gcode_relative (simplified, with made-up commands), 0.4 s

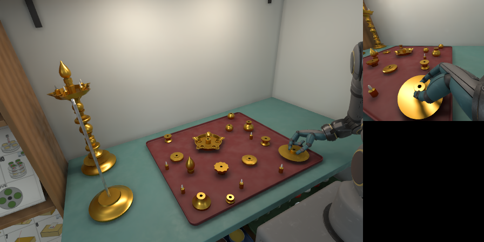R 369 -191 889, -3 77 -64, 100 3 0, 10, tips 12 21 104, 13 52 105, 5 37 54. Base. Camera -24 417 1378, 82 -33 -47, -42 -90 -10

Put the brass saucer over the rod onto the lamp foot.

G91 G1 X-0.1 Y0.0 Z12.7 A0.0 B0.0 C0.0 S0.0
M100 (thumb) 0.7 4.8 -2.1
M100 (index) 0.6 -4.9 -2.2
M100 (middle) 0.0 1.0 -1.5
